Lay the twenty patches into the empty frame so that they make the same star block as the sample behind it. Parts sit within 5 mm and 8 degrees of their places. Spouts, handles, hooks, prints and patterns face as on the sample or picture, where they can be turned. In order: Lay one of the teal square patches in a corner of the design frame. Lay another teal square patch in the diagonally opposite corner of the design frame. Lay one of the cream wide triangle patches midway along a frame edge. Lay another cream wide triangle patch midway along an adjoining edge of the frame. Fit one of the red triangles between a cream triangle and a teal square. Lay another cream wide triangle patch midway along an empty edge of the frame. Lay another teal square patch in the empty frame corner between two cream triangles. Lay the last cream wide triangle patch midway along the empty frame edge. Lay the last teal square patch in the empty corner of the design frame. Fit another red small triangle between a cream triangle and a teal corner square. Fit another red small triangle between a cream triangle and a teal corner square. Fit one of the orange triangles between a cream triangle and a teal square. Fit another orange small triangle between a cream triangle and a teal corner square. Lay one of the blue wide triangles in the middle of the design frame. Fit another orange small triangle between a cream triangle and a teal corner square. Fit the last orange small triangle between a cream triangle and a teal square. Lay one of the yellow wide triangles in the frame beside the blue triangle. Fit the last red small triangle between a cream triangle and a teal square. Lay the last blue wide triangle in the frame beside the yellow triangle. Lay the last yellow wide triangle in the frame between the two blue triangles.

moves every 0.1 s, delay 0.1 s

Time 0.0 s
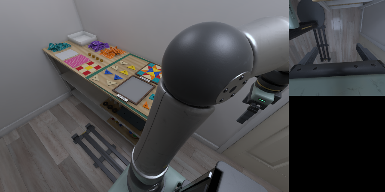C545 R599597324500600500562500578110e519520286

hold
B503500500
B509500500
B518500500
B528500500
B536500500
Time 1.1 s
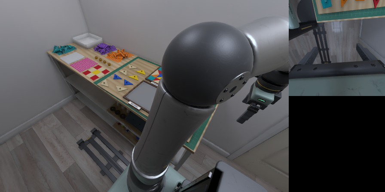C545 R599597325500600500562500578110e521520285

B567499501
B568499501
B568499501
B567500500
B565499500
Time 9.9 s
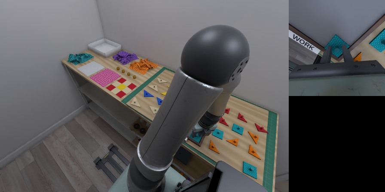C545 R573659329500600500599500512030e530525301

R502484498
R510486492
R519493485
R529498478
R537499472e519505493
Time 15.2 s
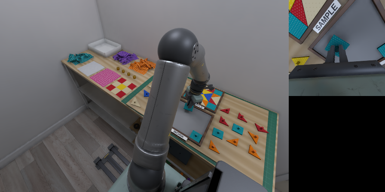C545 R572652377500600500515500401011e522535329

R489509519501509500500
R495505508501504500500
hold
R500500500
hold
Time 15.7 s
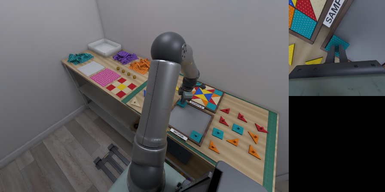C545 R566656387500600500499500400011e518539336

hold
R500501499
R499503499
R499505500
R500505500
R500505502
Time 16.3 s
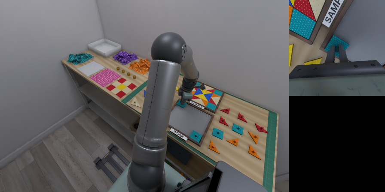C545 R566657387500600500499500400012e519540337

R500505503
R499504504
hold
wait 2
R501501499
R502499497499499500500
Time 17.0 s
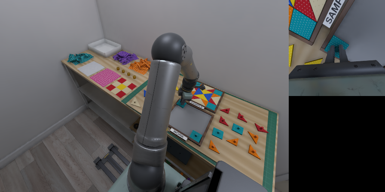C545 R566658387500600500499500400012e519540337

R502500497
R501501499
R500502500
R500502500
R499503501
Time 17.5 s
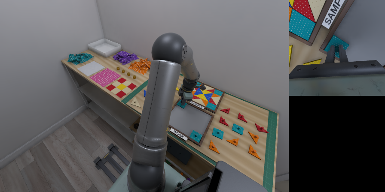C545 R567658386500600500500500400012e519540337

R498502501
R498501501
R499501501501500500500
hold
hold
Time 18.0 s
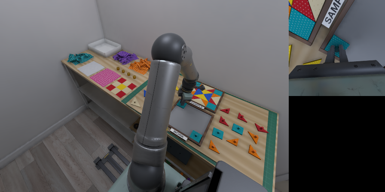C545 R566659387500600500500500400012e519541338

R499500502
R499499503
R499499503
R499500502
R499501502
hold
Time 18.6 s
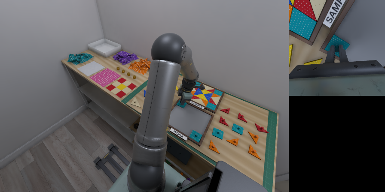C545 R566659387500600500500500400012e519541338

hold
R500501501
R500501500500500500518
hold
R501500500
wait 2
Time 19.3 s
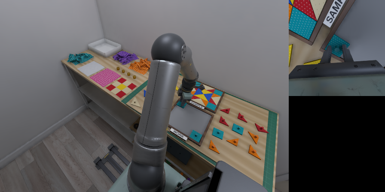C545 R566659387500600500500500400030e519541338

hold
R500492500
R499484501
R497485506
R494491514
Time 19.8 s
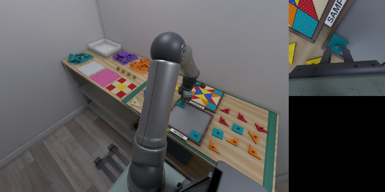C545 R566654388500600500500500400030e518539336

R488496527
R482499538
R479501545
R479501548
R478500548
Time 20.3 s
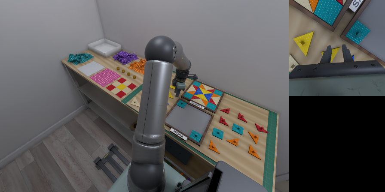C545 R556653409500600500500500400030e513547346

R478500548
R479500548
R479501549
R478501548
R478500547
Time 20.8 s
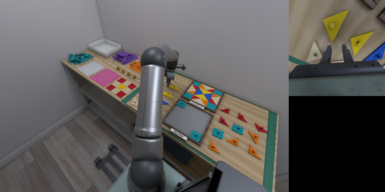C545 R546653433500600499500499400030e510559356

R481501542
R485503535
R491505523
R495507512
R498504504
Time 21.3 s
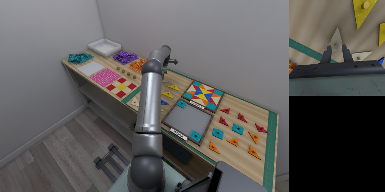C545 R538655451500600500500500400030e511578367

hold
hold
R500500500
R500501500
R500506500
R500511500
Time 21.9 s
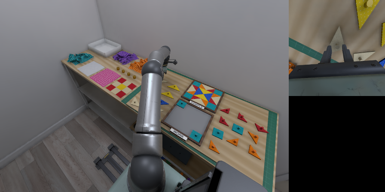C545 R538656452500600500500500400030e511579367

R500512500
R500508500
R500504500
hold
R500500500500500500470
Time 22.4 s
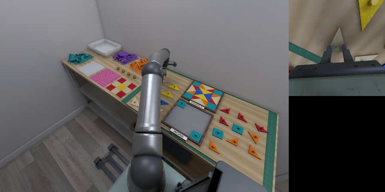C545 R538660452500600500500500400030e511581368

hold
hold
hold
hold
hold
R502493492500496500500
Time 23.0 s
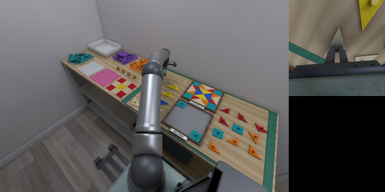C545 R538660452500600500500500400012e511581368

R504484483500491500500
R506477470500484500500
R508478458500477500500
R510485449500473500500e505448466
R511495446499472500500
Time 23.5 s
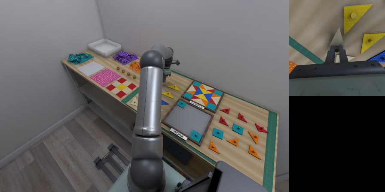C545 R541651437500600501529501404012e509563359

R511500445499472500500
R510500445499472500500
R510500445499471500500
R511501446499471500500
R511500446499471500500
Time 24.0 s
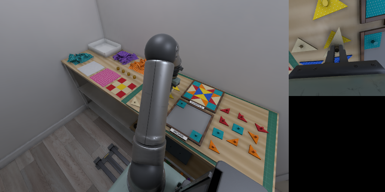C545 R546651406500600501574500433012e514542340

R511500446499471500500
R511500446500472500500
R510502448500473500500
R508507458499478500500
R506511471499484500500
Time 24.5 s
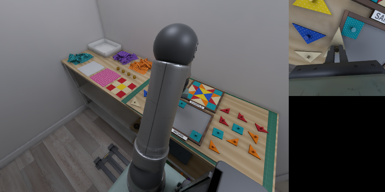C545 R552652376500600501599500483012e519530320

R504512484499491500500
R501509494
hold
R500501500500500500500
hold
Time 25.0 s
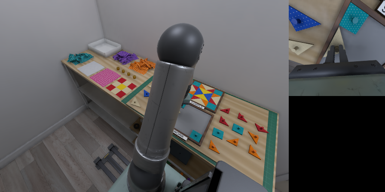C545 R553656371500600500600500491012e521530320

hold
R500504500
R500507500
R499507501
R498504502
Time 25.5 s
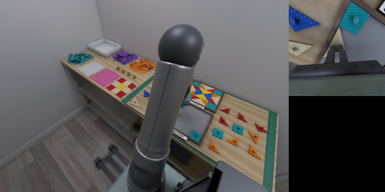C545 R553658371500600500600500491012e521531321

hold
hold
R499500500500499500518
hold
R500500500
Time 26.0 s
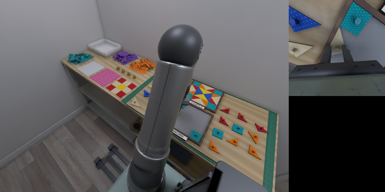C545 R552659372500600500600500492030e522531322

hold
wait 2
R500492500
R499484500500501500500
R494485501500503500500
R488492502500505500500
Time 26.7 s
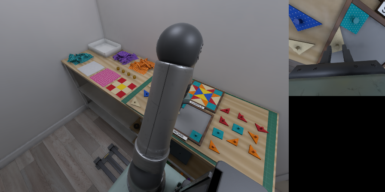C545 R551654372500600500599500490030e519529319

R476497502500509500500
R466499502500513500500
R460500503500515500500
R458500504500516500500
R458502503500516500500
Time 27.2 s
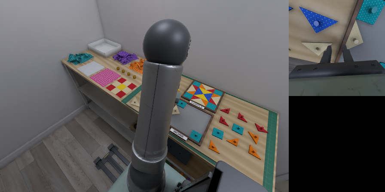C545 R535653373500600500595500469030e513527317

R463503503500515500500
R473505502500511501500
R483507502500507501500
R492505501
hold
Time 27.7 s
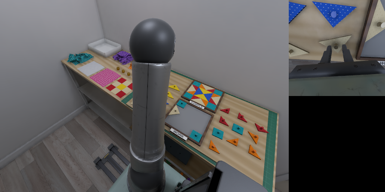C545 R520655375500600500587500450030e505527318

hold
hold
R500506500
R500512500
R500512500
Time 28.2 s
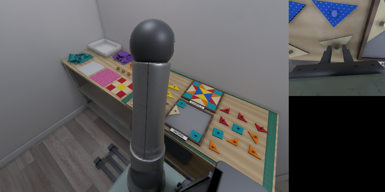C545 R520657375500600500587500450030e505528319

R500508500
R500504500
hold
hold
R500500500500500500470
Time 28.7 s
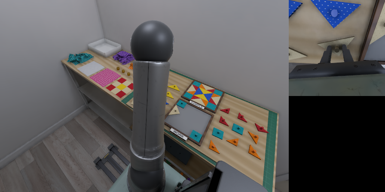C545 R520660375500600500587500450030e506529322

hold
hold
hold
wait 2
R507492500500501500500
R516484500500502500500
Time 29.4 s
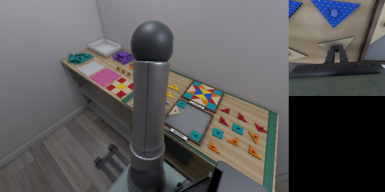C545 R520660375500600500587500450012e506529322

R528479500500503500500
R539478501500504500500
R547486500500506500500
R550495500500506499500
R550500501500506499500e521506508
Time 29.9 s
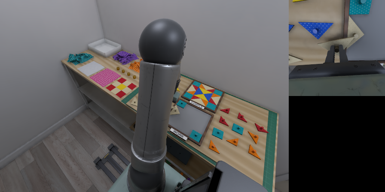C545 R543651375500600500582500442012e512528318

R550500501500506500500
R550500500500506500500
R550500500500506500500
R550501500500506500500
R548503501500506499500
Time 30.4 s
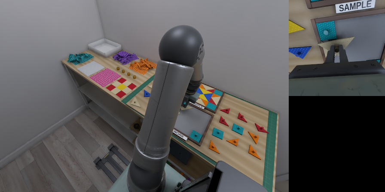C545 R568651375499600500575500434012e522532322

R538507501500504499500
R527511500500503500500
R515512500
R506509500
R500504500
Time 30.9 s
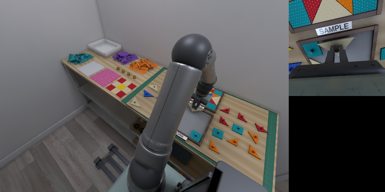C545 R583655375499600500571500430012e532538328

hold
R500500500
hold
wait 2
R500504500
R500507501
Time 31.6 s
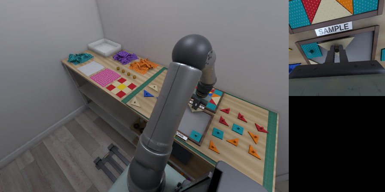C545 R583656375500600500571500430012e532538329

R500507502
R501504502
R501502501
hold
hold
R500500500500500500518
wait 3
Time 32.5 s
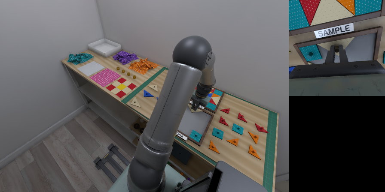C545 R583659375500600500571500430012e533540330

hold
hold
hold
hold
R501492500
R503484500
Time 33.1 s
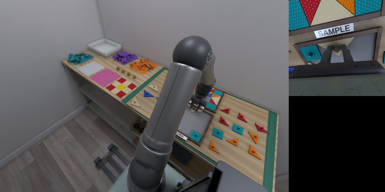C545 R584658375500600500571500430030e533539330

R512485500501502499500
R523491499500504500500
R536497498500505500500
R547499498500506500500
R551500498500507500500
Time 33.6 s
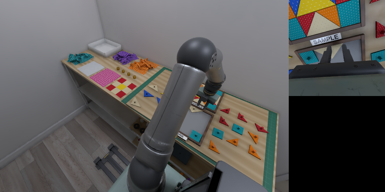C545 R596653375500600500567500425030e536541329

R553501498500507500500
R552501498500507500500
R552501498500507500500
R550501498501507499500
R546502498501507499500
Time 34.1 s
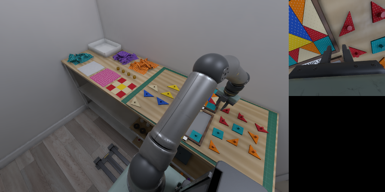C545 R625653373499600500556500417030e553553333

R533505498500505500500
R520508499500503500500
R509505500
hold
hold
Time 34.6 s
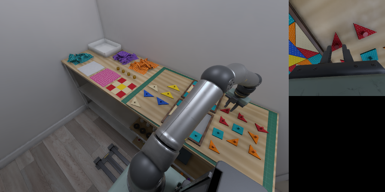C545 R638655373500600500550500414030e563564334

R500500500
R500501500
R500506500
R500511500
R500511500
R500508500
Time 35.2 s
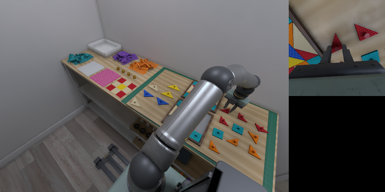C545 R638659373500600500550500414030e563565334

R500504500
R500502500
hold
R500500500500500500470
hold
hold
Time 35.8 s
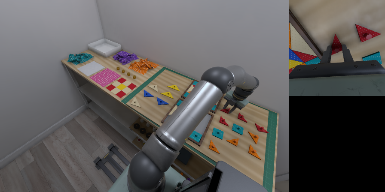C545 R638660373500600500550500414019e564566334

hold
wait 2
R493492500500496500500
R484484501500491500500
R471478502500483500500
R459479502500476500500
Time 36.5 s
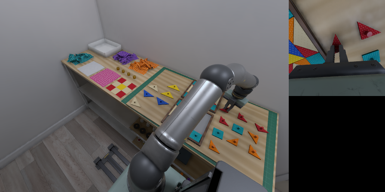C545 R635657373500600500556500417012e561562334

R452486502500473500500
R450495502499471500500
R449499502499470500500
R448499502500470500500
R449500502500470501500
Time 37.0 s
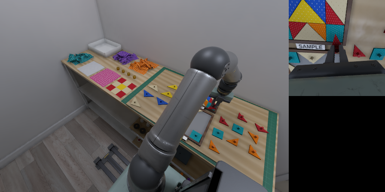C545 R609651374501600500590499456012e546545328

R449500503499470501500
R449500502500471500500
R449500502500471500500
R450500502500470500500
R452502502500472501500e487490490
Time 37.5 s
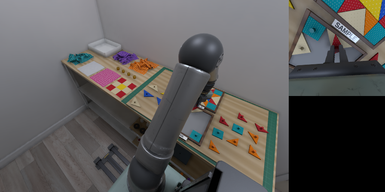C545 R578651376501600500599499517012e532534321

R460507501500478501500e493495495
R472512501499484500500
R485512501500490500500
R494509501
hold
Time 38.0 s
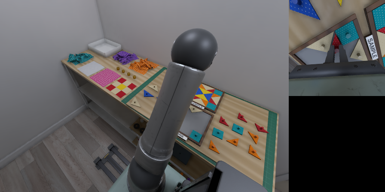C545 R562655376500600500588500548012e530533320

hold
hold
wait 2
R500504500
R500508500
R499507500
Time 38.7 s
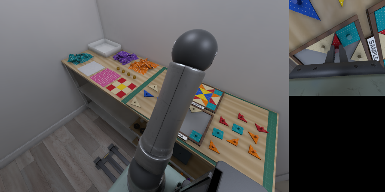C545 R562657377500600500588500548012e530533321

R498504501
hold
hold
hold
R500500500500500500518
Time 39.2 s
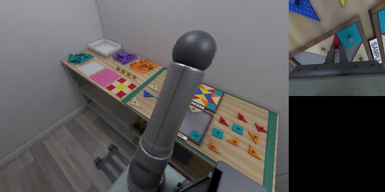C545 R561659377500600500588500548012e531534323

hold
hold
hold
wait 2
R496492506
R490484514
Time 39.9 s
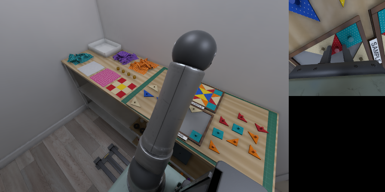C545 R561659377500600500588500548030e531534323

R482485525
R475492534
R471497540
R469499543
R468500544
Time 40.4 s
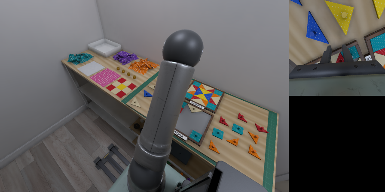C545 R549653394500600500588500548030e525535328

R468500544
R469500543
R469501543
R469501543
R470500541
